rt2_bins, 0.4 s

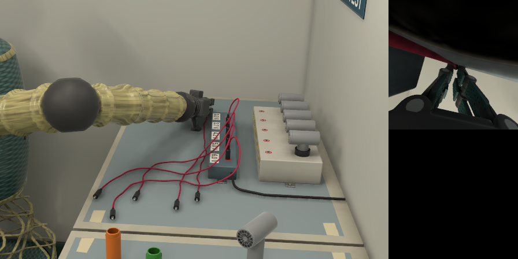R 759 55 29, 39 88 -29, -91 40 0, 11. Camera 644 -1654 627, 4 93 -37, 100 -3 3

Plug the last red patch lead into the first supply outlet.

0 127 127 141 108 118 149 255
